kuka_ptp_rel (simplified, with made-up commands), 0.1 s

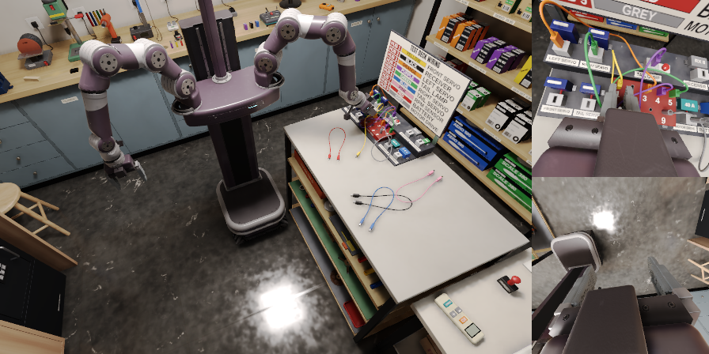R joints 60 26 29 102 0 23 -60, 238 -498 121, 0 0 -100, 0 -100 0, 94. L joints 56 35 46 87 42 -35 -10, 252 630 79, 1 70 -71, 100 0 0, 16. Torso joints 775. Base. Camera 1115 -183 978, -61 17 -78, 36 93 -8

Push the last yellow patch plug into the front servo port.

R: PTP_REL {A1 -0.02, A2 -0.06, A3 0.01, A4 0.06, A5 -0.02, A6 -0.02, A7 0.04}
L: PTP_REL {A1 -1.09, A2 -4.67, A3 -0.02, A4 4.23, A5 -0.45, A6 1.32, A7 -0.82}
